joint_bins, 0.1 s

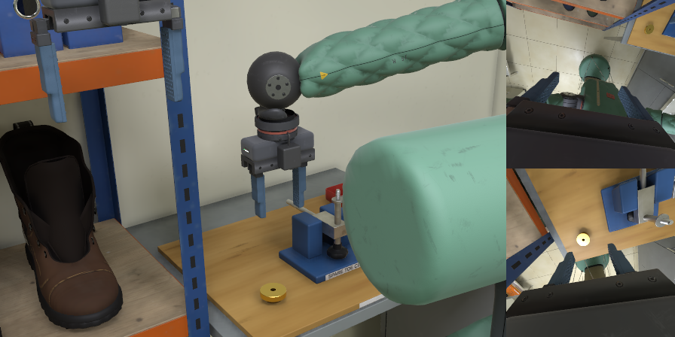R joints -37 140 55 119 -55 77 -115, 609 -149 1088, 0 -1 -100, -5 -100 1, 62. L joints 158 46 -103 115 147 -104 71, 413 165 1363, 0 0 -100, 0 -100 0, 110. Torso joints 508. Base. Camera -172 354 1515, 81 -47 -36, -52 -86 -4

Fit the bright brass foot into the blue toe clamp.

120 128 132 133 121 125 136 144 128 128 128 128 128 128 128 255 128 128 128 128
